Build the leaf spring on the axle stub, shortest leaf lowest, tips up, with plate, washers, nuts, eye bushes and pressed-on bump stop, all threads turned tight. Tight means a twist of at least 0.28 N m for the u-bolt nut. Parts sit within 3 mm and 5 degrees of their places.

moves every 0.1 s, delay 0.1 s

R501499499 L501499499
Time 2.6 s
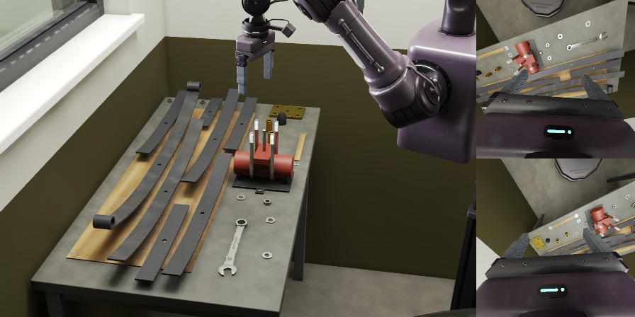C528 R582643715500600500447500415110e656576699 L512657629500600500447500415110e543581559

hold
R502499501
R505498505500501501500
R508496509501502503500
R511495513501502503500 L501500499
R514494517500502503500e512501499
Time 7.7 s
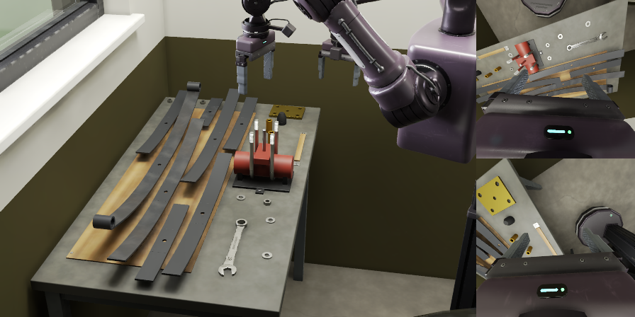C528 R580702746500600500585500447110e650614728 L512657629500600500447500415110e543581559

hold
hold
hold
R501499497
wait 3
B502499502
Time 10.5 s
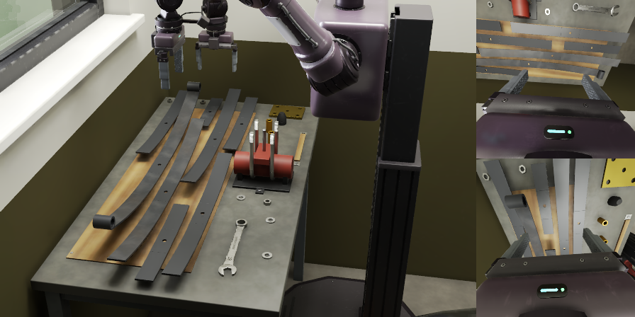C528 R479702773501600500598499482110e551614781 L458657639500600500482500402110e513581584

hold
hold
hold
hold
hold
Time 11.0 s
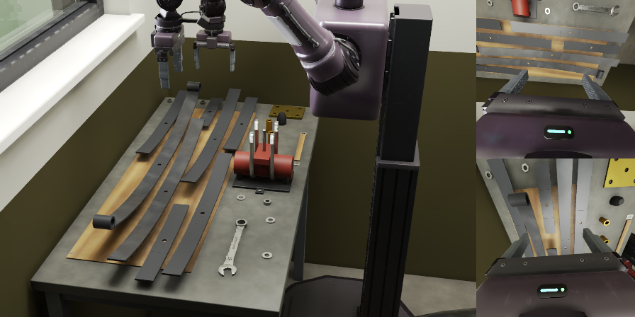C528 R478701773500600500598500482110e550614782 L458657638500600500483500402110e512581585

hold
hold
hold
R501501499 L501502498
R501508499e496509498 L501509499e498510503
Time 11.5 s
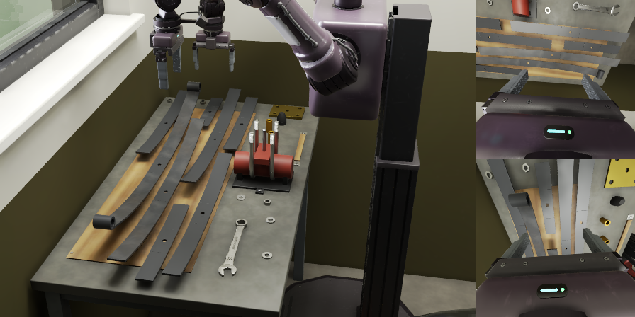C528 R478701773500600500598500483110e549614782 L458657639500600500483500402110e512581585

R501516499e496517498 L501517499e498518504
R501520499e497521499 L500520499e498522503
R500517499e497520499 L500518499e499520503
R501512498e497514499 L502513498e499514503
L502504498e499506503
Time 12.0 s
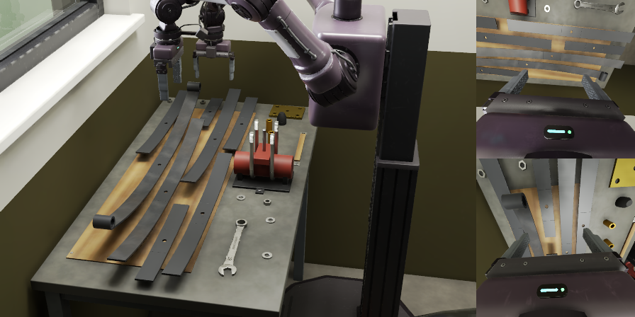C528 R478710773500600500598500483110e549622782 L457666639500600500483500402110e512589585

hold
hold
hold
hold
R497508504500500500460 L501510491500507500487
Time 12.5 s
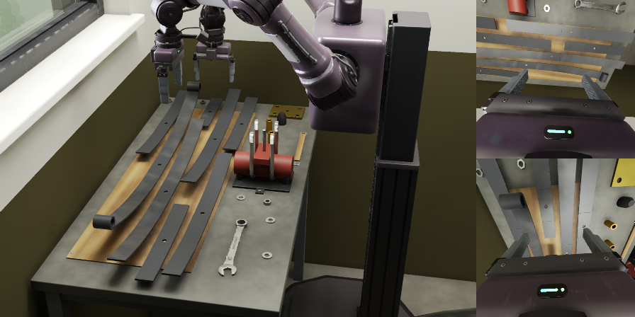C528 R478711773500600500598500482110e549624782 L457667639500600500483500402110e512590585

R494518509500500500460 L500520483500514500466
R491525512500500500460 L498528475500520500500
R489527513 L498533471500524500460
R491524511e486516498 L499536469501526500460e494518477
R494517508501500501460e490517500 L499537468501526500460e492523475
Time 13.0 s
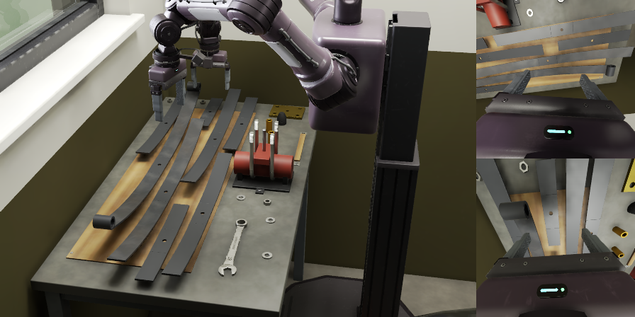C528 R474722778501600499598499483097e544628781 L457678629500600499456500410095e512594578

R498508504501500501467 L499537467500526500470e491526475
L499537467500525501500e491527477
L498537468500524501500e493528478
R501499499 L498537469500524500500e494530479
L498537469500525500500e495534479
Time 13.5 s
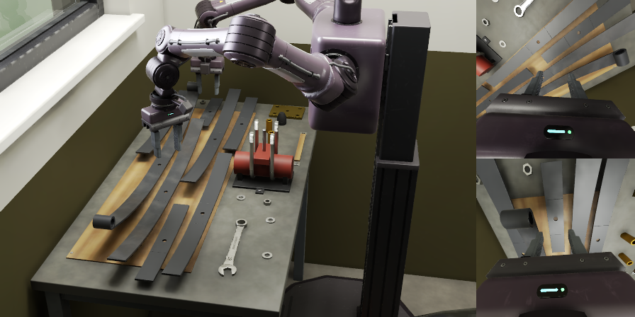C528 R472726780500600500599500483050e542632781 L456699612500600500419500441050e509608563

L498537468500525501500e498532480
L498537468500526501500e500531482
L499536469500526500500e501532484
L499535470500526500500e502529487
L498532473500524501500e502525490
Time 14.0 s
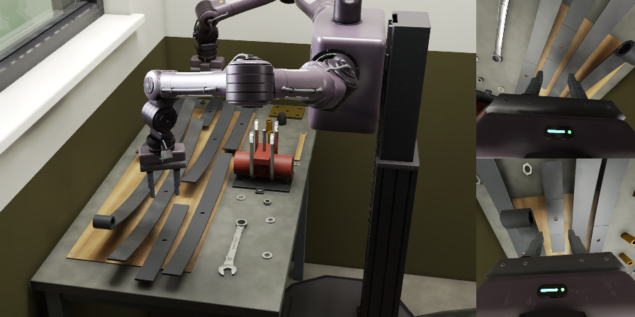C528 R472726780500600500598500483050e542632781 L455720595501600500401501486050e509626551

L499526478499520501500e501517494
L500518484499514500500e500512497
L501509492500507500500e499508499
L501502498
hold
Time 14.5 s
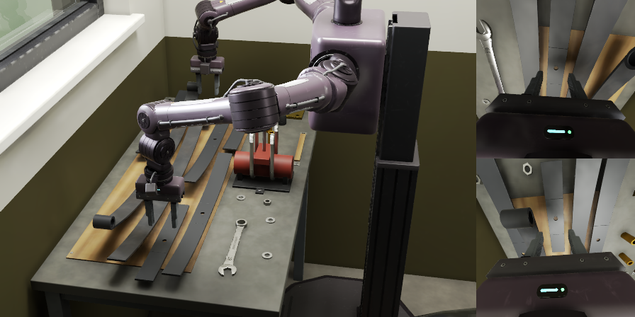C528 R472726780500600500598500483050e542632781 L454733585501600500401501517050e511635547

hold
hold
hold
R501499500
R501499501 L502498500
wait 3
R502511499
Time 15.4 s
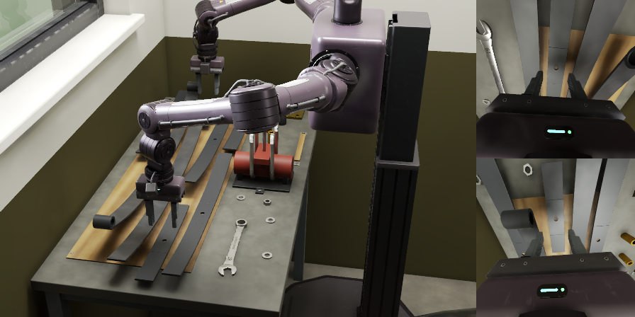C528 R472726781500600500598500483050e542632781 L454732585500600500401500517050e512635546

R502522499500501500500e494514500
R502527500e493519500
R502527500e493517499
R501526499e494516499
R501523499e493516498
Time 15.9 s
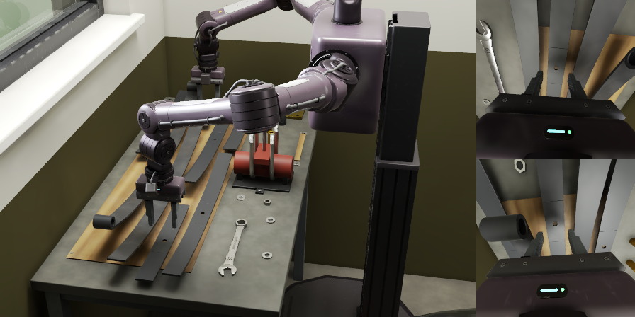C528 R472737781500600500598500482050e540638781 L454733585500600500401500517050e512635546

R501519500e495514499
R501513500e495510498
R501506499e497504499
Re496501498
R501499500499500500500
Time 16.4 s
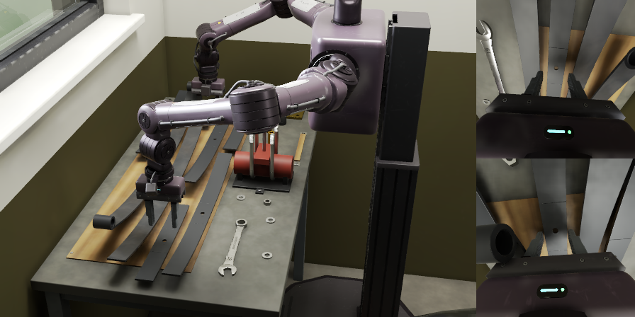C528 R472746780500600501598500482050e539644781 L454733585500600500401500517050e512636546

R501499500499500500460
R502500501500500500460
R502500501500500500460
hold
R501500500499501500490
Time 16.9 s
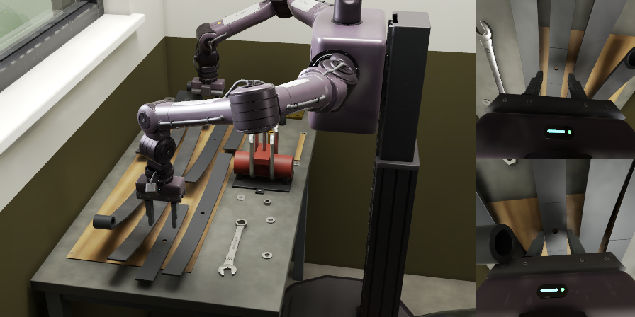C528 R472746780500600500598500483045e539644781 L454733584500600500401500517050e512635546

R501500500500501500490
R501500500500500500490
R501500501499500500500
hold
hold
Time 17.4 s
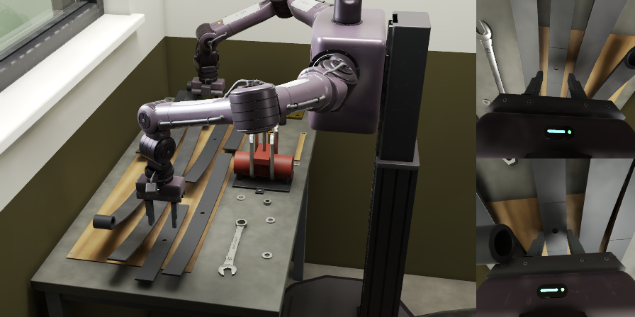C528 R472746780500600500598500482045e539644781 L454732585500600500401500517050e512635546

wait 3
R501488501
R502476499
R503469491
R507469479
R510468467
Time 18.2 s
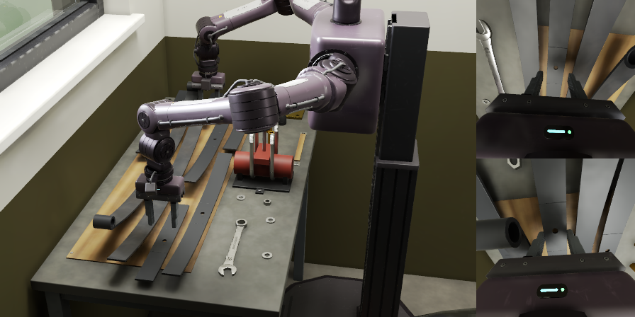C528 R473739779501600499598499482045e541641782 L454732585500600500401500517050e512635546

R513469459
R514472455e504488500
R515474454500500500500e499485497
R517475453e497482495
R519477452e496477493
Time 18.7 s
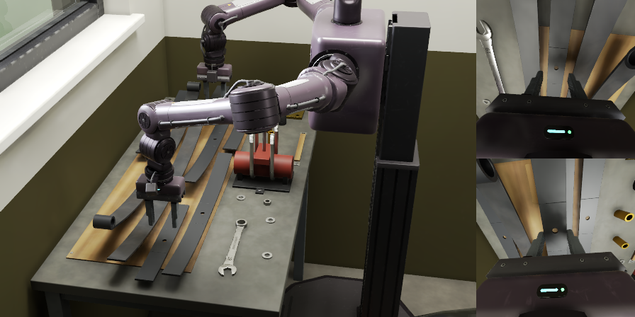C528 R479724758500600500598500482045e546635783 L454732585500600500401500517050e512635546

R520480451e492483492
R520482451e489486491
R520483451e486482487
R520483451e485480485
R520483450e483477481
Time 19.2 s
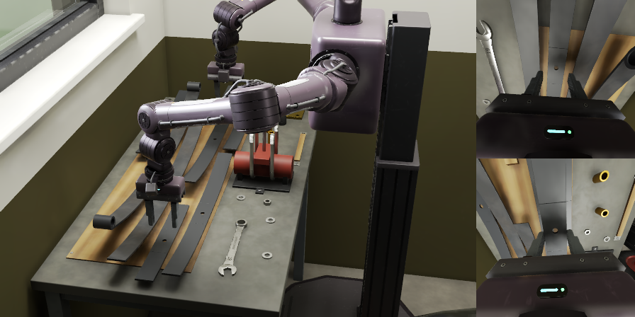C528 R490714732500600500598500482045e543625779 L454732585500600500401500517050e512635546

R520483450e482475477
R521484451e481478476
R521484451e479483475
R521484451e477486473
R521485450e476487469
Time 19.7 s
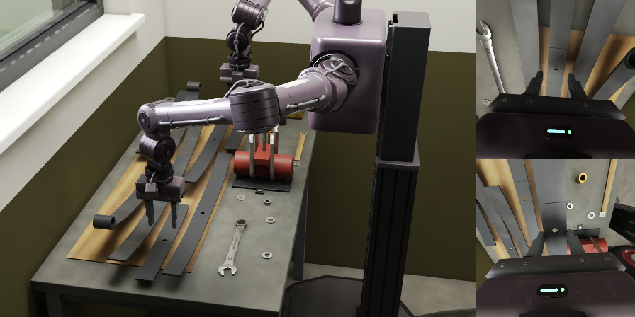C528 R502706705500600500598500481045e534614768 L454732584500600500401500517050e512635546

R521488450e476488465
R522491450e476490462
R522495451e477493459
R521498455e479496459
R516503466e483500467
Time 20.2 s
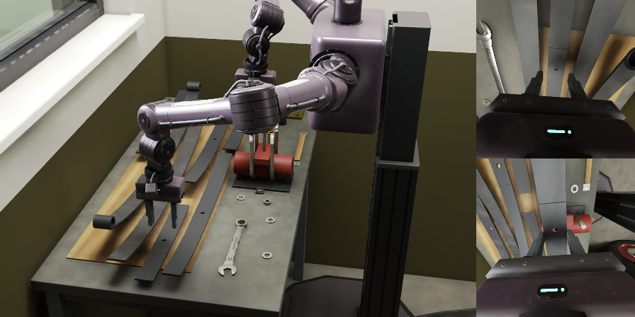C528 R513701679500600501598500482045e522607748 L454733584500600500401500517050e511635547

R511506478
R506504491
R502500499
R501498501
hold
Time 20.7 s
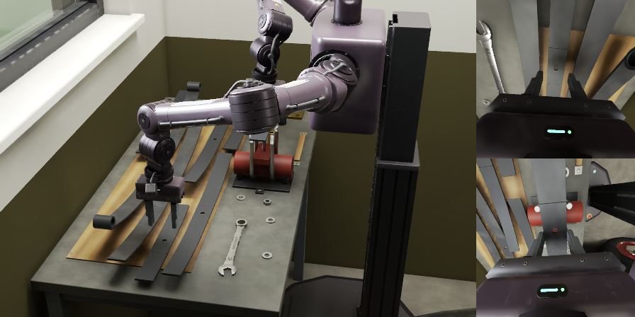C528 R518703668500600500598500482045e517608738 L454733584500600500401500517050e511635547

R502499500501500500500
R501503499502500500500
R501508499503500499500
R501512499
R501514500501500500500
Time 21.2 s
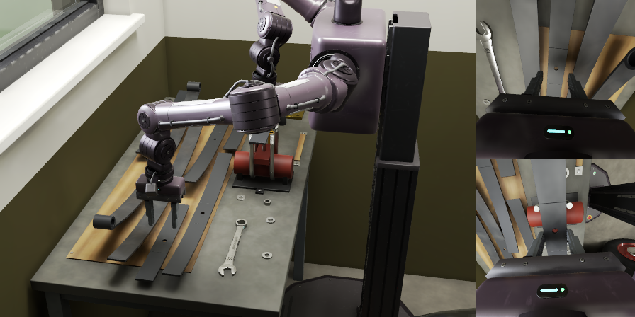C528 R518706668501600502598499482045e515608735 L454733584500600500401500517050e511635547

R501508501
hold
hold
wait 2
R501498501
R501498502
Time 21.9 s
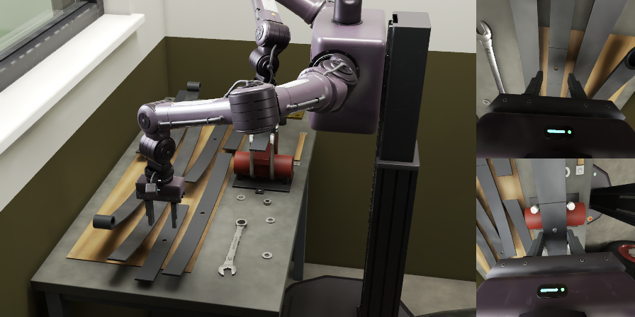C528 R518710668501600503598500482045e513610733 L454733584500600500401500517050e511635547

hold
hold
hold
R502511501 L501510502
R502524501 L501521503500501501500
R501529501e490515490 L500525502e493515503
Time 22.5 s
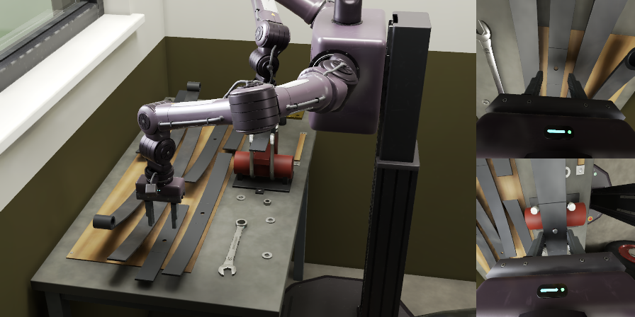C528 R518712668501600503598500482045e513612733 L454734585500600500401500517050e511636547

R501527501e491514490 L500523501e494518503
R501520501e493511492 L502518501e496514504
R502512501e496508495 L502512501e496509503
R502505501e498504498 L501506501e497505502
Re500500499 L501501501500500500500
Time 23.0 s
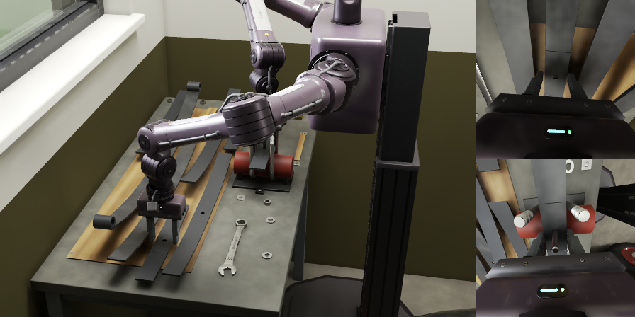C528 R518725668501600503598499482045e508619729 L454746585500600500402500518050e509643548

hold
R501501501500499500511 L501498500500500500460
L501498500500500500460
R501501501501500501500 L501499500500500500460
L501499501
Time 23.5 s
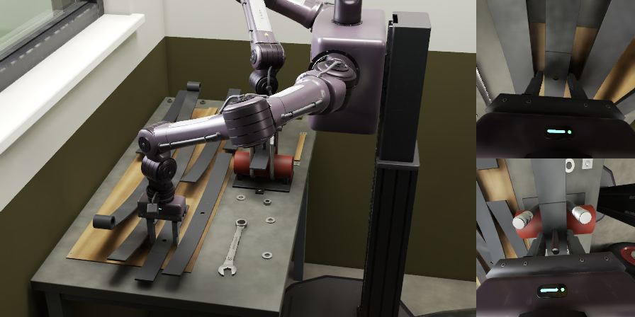C528 R518725668501600502598499483045e508619730 L454746585500600500402500518050e509643548

hold
L501499501500500500490
R502499501500500500500 L501499501500500500490
L501499501500500500490
hold
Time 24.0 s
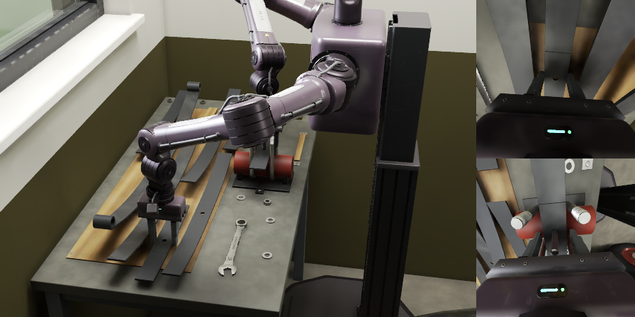C528 R518726668501600503598500482056e508619729 L454746585500600500402500518045e509643548

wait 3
R501486501 L502487501
R501472501 L503476502
R501459501 L506469509500500501500
R502453504500500500496 L513468518
R500458516e521478526 L520469528
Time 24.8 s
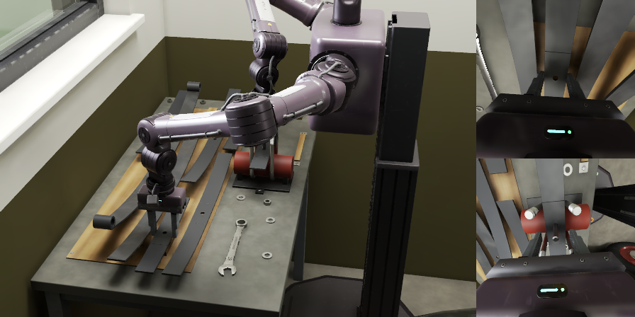C528 R518715668501600503598500482056e512613732 L455739586500600500402500518045e511641546

R497469531499500500494e525485538 L526471535
R494486543e525497546 L528471539
R493501550499500500500e524507546 L529471540e492482511
R493511551e524513543 L529471540e490474515
R493516550e523515538 L529471539e490473517
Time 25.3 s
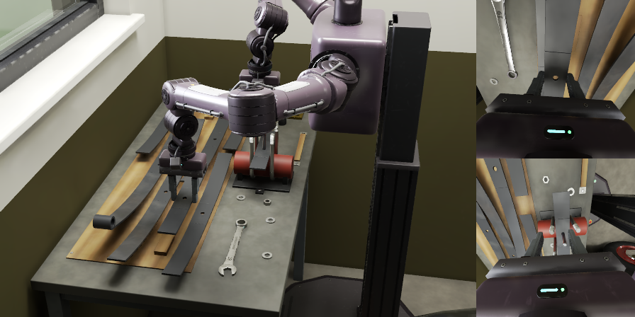C528 R515702685501600501598499482050e525608754 L468724605500600500402500518045e510635548

R493518549e524517535 L529472538e489473520
R493519548e525519532 L529472538e489472523
R493520548e527520530 L530474539e490469527
R493519549e528520527 L532476541e491469531
R493519549e528520524 L534479541e490475532
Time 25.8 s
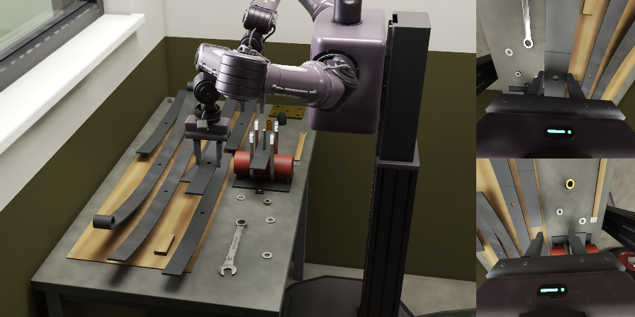C528 R510713712501600501598499482050e539618774 L483710626500600500402500517045e505620559

R493519548e527520520 L535482541e488481534
R493520548e526519517 L535484540e488484537
R493520547500500501500e524517514 L536487540e489486540
R493519545 L537488541e490487543
R493517543 L537489541e493489545
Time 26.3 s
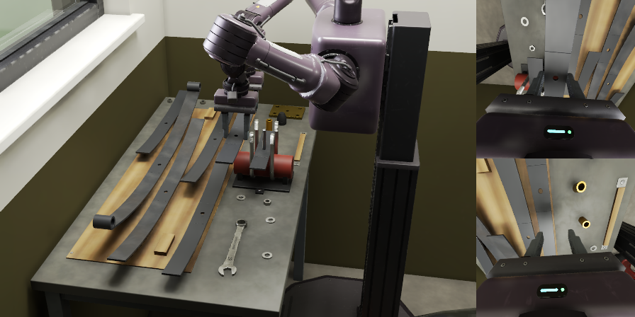C528 R505724738501600500598499482050e554629785 L501702648499600499402499517045e498609578

R495514534 L536493540e495492547
R496510524500500501500e508514504 L534498536e496496546
R498504511e504510503 L525504527e496501536
R500500502e500503501 L515509516e496505524
R500498498 L506506506e497504511
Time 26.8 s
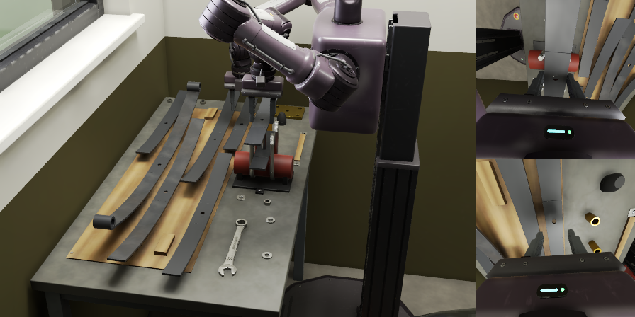C528 R502731755500600500598500482050e561636789 L518701668499600499402499518045e495605602

L502501500e499501503
hold
hold
hold
hold
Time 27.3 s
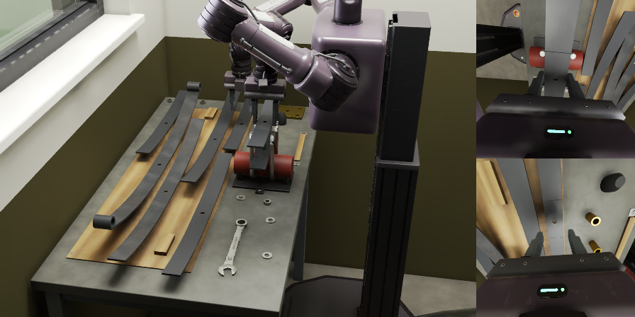C528 R501731755500600500598500482050e561636789 L519703670500600500402500518045e494606605

R500498498
R500498497
hold
hold
hold
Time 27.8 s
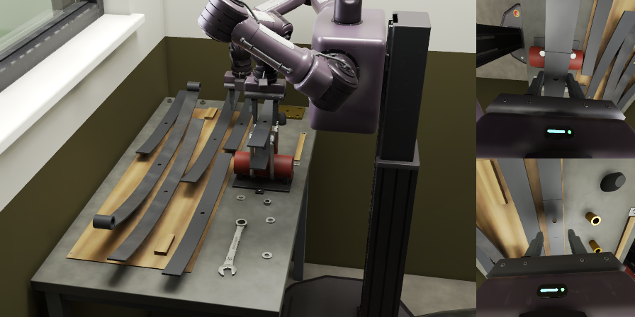C528 R501731754500600500598500482050e561636789 L519703670500600500402500518045e494606605

L501504498
L500511498
L500513498
L501511499
L501506499
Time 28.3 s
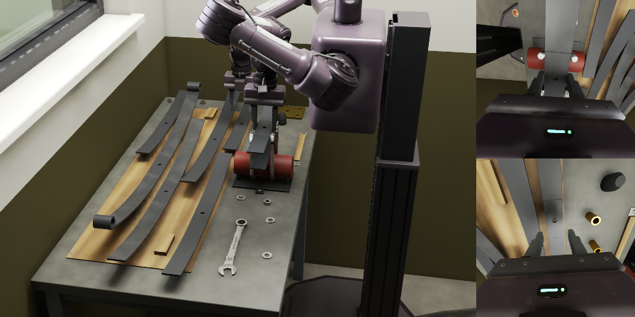C528 R501731754500600500598500482050e561636789 L519708670500600500402500518045e493609606

hold
hold
hold
hold
R500511503 L501510498
R500523507e496513501 L501522498e494511509
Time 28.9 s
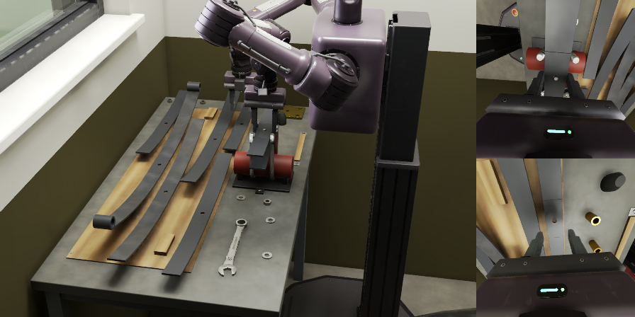C528 R501731755500600500598500482050e561636789 L519710670500600500402500518045e492610607

R501528506e496519501 L501526499e494513511
R501527503500501500500e494516500 L501524499500500499500e495514510
R501521500e494512500 L501517498e497510507
R501514499e494510499 L501510498
R501507498e498506500
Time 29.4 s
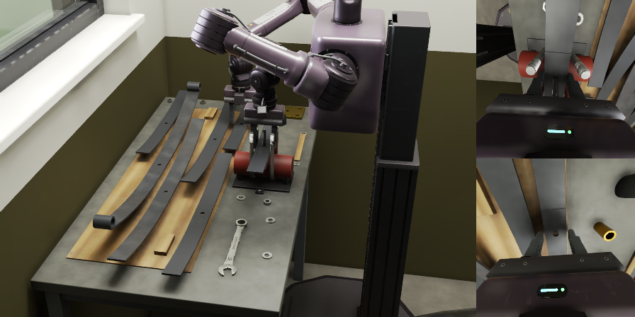C528 R501745757500600500598500482050e559643789 L518723670500600501402500518045e489616612

hold
L501499499
R500498499500500500460 L501501499500500500511
R500499499500500500460
R501499500500500500460
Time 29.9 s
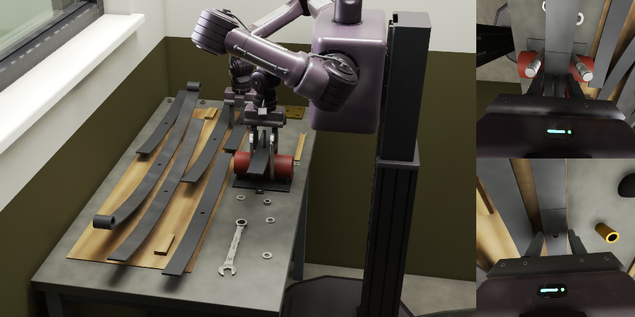C528 R501746757500600500598500482050e559645789 L519724670499600500402499518045e489617613

hold
R501499499
R500499499500500500490
R500499499500500500490
R500499499500500500490
hold
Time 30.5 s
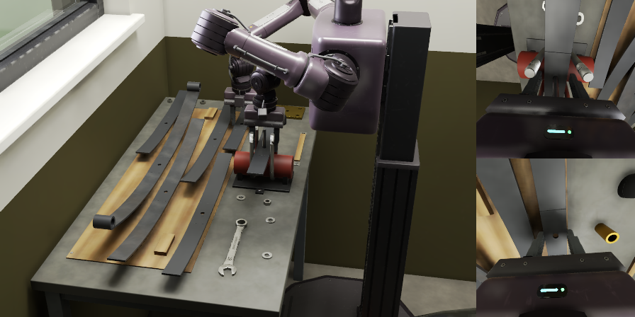C528 R501747757500600500598500482045e559645789 L519724670500600500402500518056e489617613

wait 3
L501487499
L501473499
L501462498
R501497499 L499457496500500500497e511477480
R501488499 L492461487e511479470
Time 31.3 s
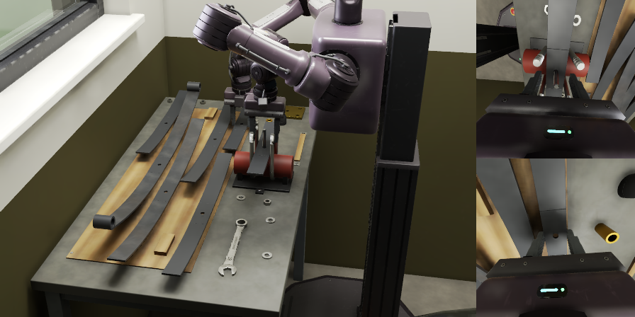C528 R501747757500600500598500481045e559645789 L519714670500600500402500518056e491612609

R501477497 L485471476
R500469489 L479487466500500500497
R502467480 L475501460
R502467470 L472513460
R503468461 L472519463e504513466
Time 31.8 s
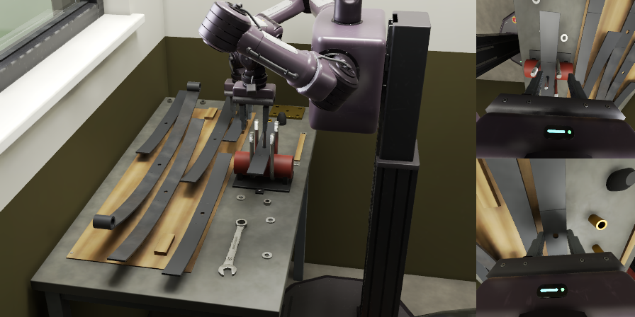C528 R502736753500600500598500481045e560642789 L510702656500600501402500518050e496608587

R504469456e478481492 L473522466
R504468455e474472488 L474523466
R504468455e473466484 L474524466
R504468455e473464480 L473524466
R504468456e474468478 L473524466
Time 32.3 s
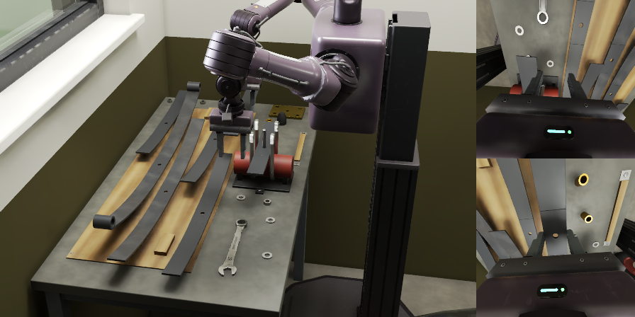C528 R504720731500600500598500481045e549630784 L495715637501600501402500518050e499617568

R504468455e476467475 L474523466
R505470454e478466471 L474523468
R507471454e478471470 L475522472e505523485
R509475452e477478470 L481518478e502521488
R512480451e477482468 L487513484
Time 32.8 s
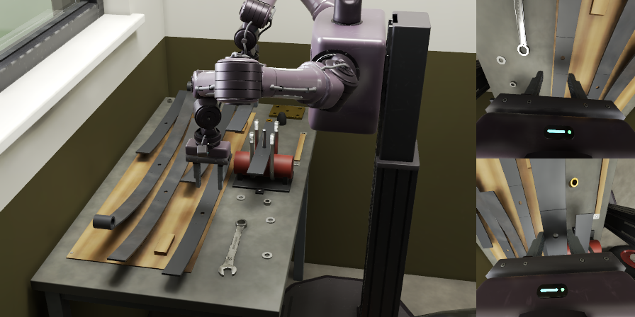C528 R507705707500600501598500481045e537613770 L480728620500600501402500518050e503627557

R515486450e476486466 L493506492
R517491450e474490463
R518496451e474493461
R517500455e477496461
R512505467e482501469
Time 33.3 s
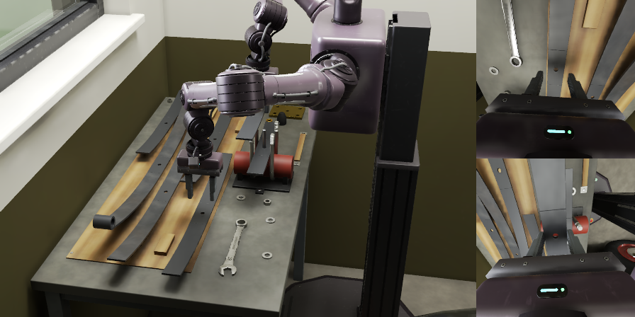C528 R515699680500600501598500481045e524606750 L476732615500600501402500518050e504630554

R507508479e488504480
R504505491e494503491
Re499501498
hold
hold
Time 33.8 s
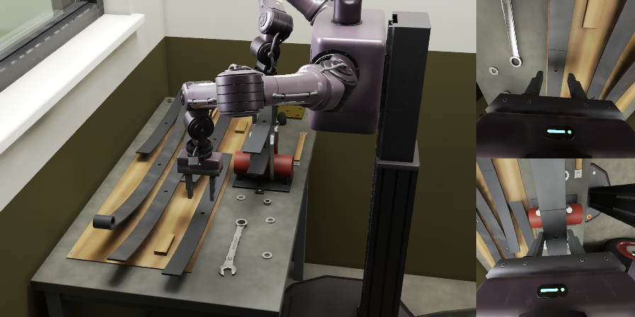C528 R518703670500600500598500481045e518606740 L476732615500600501402500518050e504630554

hold
hold
L501499501
L501499502
R502497502
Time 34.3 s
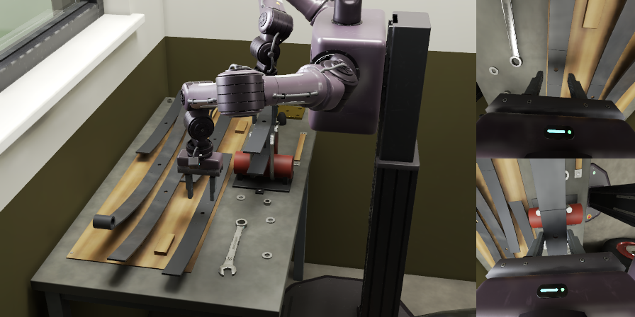C528 R518703670500600500598500482045e518606740 L476732615500600501402500518050e504630554

hold
L502499501
hold
R501501500
R501507500
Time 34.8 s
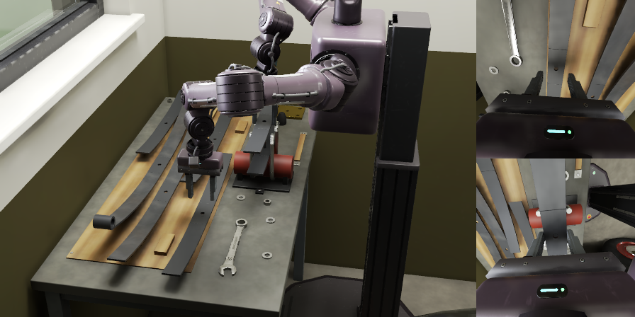C528 R518703670500600500598500481045e518606740 L476732615500600501402500518050e504630555

R502511501
R501512501
R502509501
hold
hold
